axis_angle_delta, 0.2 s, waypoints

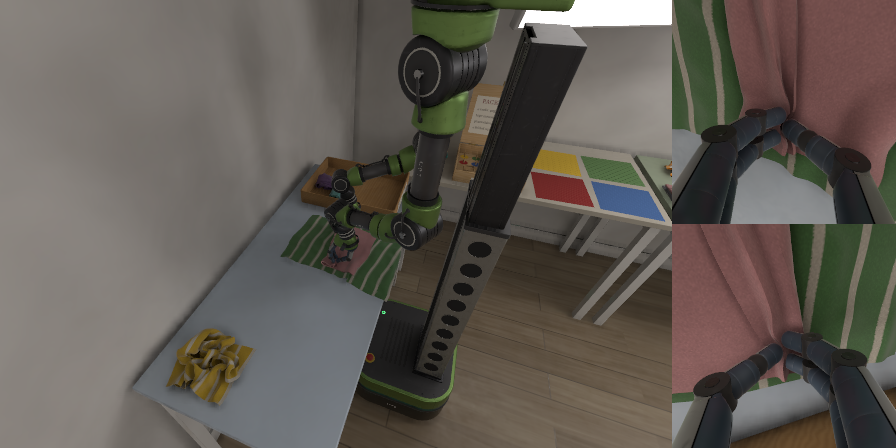R 383 -106 828, 27 -1 -96, 96 0 27, 0, tips 0 -10 146, 12 6 147, -12 7 147. L 339 78 827, 32 0 -95, -95 1 -32, 0, tips 0 7 146, 12 -7 148, -12 -8 148. Base. Camera 38 882 1760, 27 -70 -66, -94 -35 0

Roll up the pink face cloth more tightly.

right position: 0.4 0.0 1.0; rotation: 0.09 -1.00 0.00 4.7; thumb: 0.0 1.8 -0.9; index: 0.0 -1.5 -0.7; middle: 0.0 -1.4 -0.7
left position: 1.0 0.2 1.1; rotation: -0.28 0.85 0.45 0.5; thumb: 0.0 -1.7 -0.9; index: 0.0 1.5 -0.8; middle: 0.0 1.7 -0.8
base: 0.0 -0.1 0.0
